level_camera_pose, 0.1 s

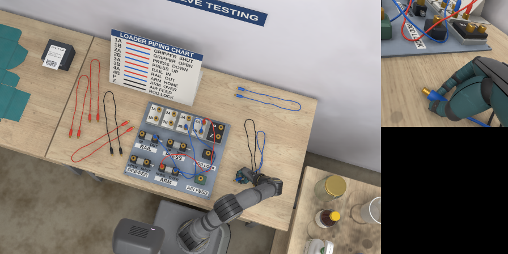R 251 1951 344, -39 91 -16, -40 -1 92, 3, tips 14 28 104, 14 51 106, 6 37 57. Base. Camera 1957, 2 96 29, 100 -2 0
R563988336461591484460499592003t500500500i500500500m500500500 B500500500

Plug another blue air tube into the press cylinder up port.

R563988336461591484460499592002i499501500
